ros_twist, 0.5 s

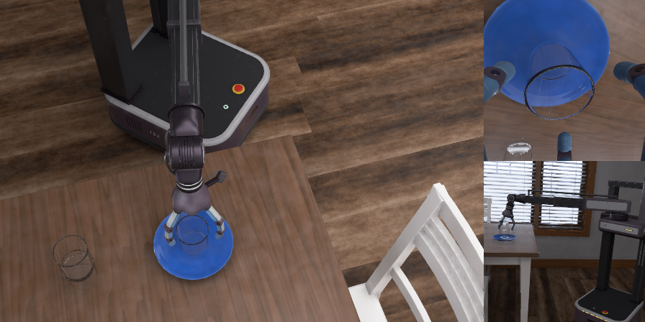R 549 -768 869, 13 -21 -97, 62 -74 24, 112, tips 0 -64 147, 55 32 146, -56 32 146. Camera 983 -1316 2327, -25 45 -86, 87 50 1

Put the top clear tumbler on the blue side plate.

twist: {linear: {x: 0.000, y: -0.001, z: 0.100}, angular: {x: 0.00, y: 0.00, z: 0.00}}
gripper: {position: 0.112}
thumb: {thumb_x: 0.000, thumb_y: 0.000, thumb_z: 0.000}
index: {index_x: 0.000, index_y: 0.000, index_z: 0.000}
middle: {middle_x: 0.000, middle_y: 0.000, middle_z: 0.000}
